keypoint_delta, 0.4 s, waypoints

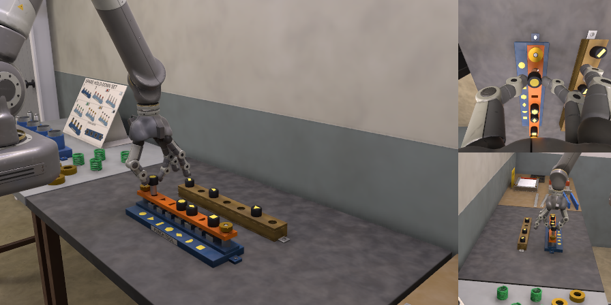R -215 408 1146, 0 100 1, 77 -1 64, 24, tips 0 -25 175, 30 95 176, 0 22 177, -30 94 176. Camera 1382, 0 29 96, 100 0 0

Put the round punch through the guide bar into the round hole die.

R501500501511501509489501490t500513496i500500500m500481493r500500500
